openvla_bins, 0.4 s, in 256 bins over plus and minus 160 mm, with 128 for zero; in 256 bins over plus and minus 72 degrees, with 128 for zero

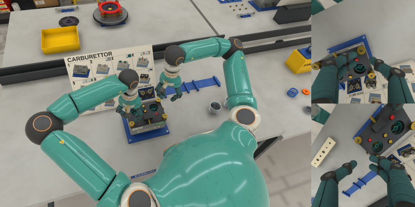R 53 -30 934, -5 60 80, -90 -37 22, 28, tips 0 -23 145, 12 22 146, -12 22 146. L -107 57 915, -6 60 80, -99 -12 1, 28, tips 0 23 145, 12 -22 146, -12 -22 146. Base. Camera 932, 6 -60 -80

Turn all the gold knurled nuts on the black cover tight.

129 124 136 130 106 99 58 128 128 128 128 128 128 128 128 128 130 141 127 129 108 103 56 128 128 128 128 128 128 128 128 128 128 128 128
